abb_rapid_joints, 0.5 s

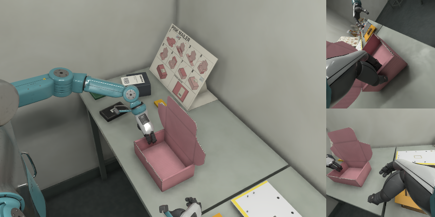R joints 28 31 7 97 69 -81 27, 530 -263 133, -7 76 -64, 99 -1 -12, 74, tips 15 2 124, 21 91 125, 4 91 125. L joints 86 24 -94 56 118 -51 -74, 617 112 52, 18 0 -98, -4 100 0, 8, tips 15 -34 125, 21 -56 126, 4 -57 126. Torso joints 294. Base. Camera 224 -707 1037, 37 65 -66, 87 -49 0
T_ROB_R: MoveAbsJ [28.1,30.5,6.5,97.5,69.2,-80.7,26.6], vmax, fine, tool0;
T_ROB_R: g_MoveTo 73.9;
T_ROB_R: Set_thumb [15.0,2.1,124.3];
T_ROB_R: Set_index [21.0,91.2,125.4];
T_ROB_R: Set_middle [3.7,90.9,124.9];
T_ROB_L: MoveAbsJ [86.1,24.1,-94.3,55.8,118.5,-50.8,-73.6], vmax, fine, tool0;
T_ROB_L: g_MoveTo 7.9;
T_ROB_L: Set_thumb [15.4,-33.7,124.9];
T_ROB_L: Set_index [21.5,-56.5,125.5];
T_ROB_L: Set_middle [4.3,-56.7,126.0];
Set_torso [294.3];
Set_base [0.0,0.0,0.0];

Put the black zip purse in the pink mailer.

T_ROB_R: Set_thumb [15.2,2.6,124.2];
T_ROB_R: Set_index [21.0,90.9,125.2];
T_ROB_R: Set_middle [3.8,91.1,125.0];
T_ROB_L: g_MoveTo 32.4;
T_ROB_L: Set_thumb [15.3,-21.9,124.9];
T_ROB_L: Set_index [21.5,-69.7,125.5];
T_ROB_L: Set_middle [4.3,-70.1,126.0];
Set_base [-0.1,0.0,0.0];
